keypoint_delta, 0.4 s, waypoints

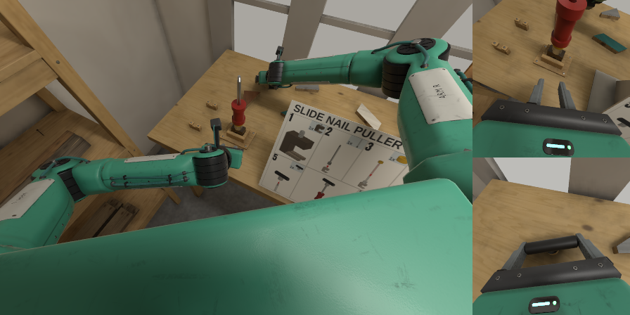R 148 598 745, 0 70 71, 100 -1 1, 99. L -24 536 339, 15 71 69, 98 -1 -21, 30. Base. Camera 631, 0 87 49, 100 0 0

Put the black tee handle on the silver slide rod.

R489429479515499505495500497 L500500500 B500500500
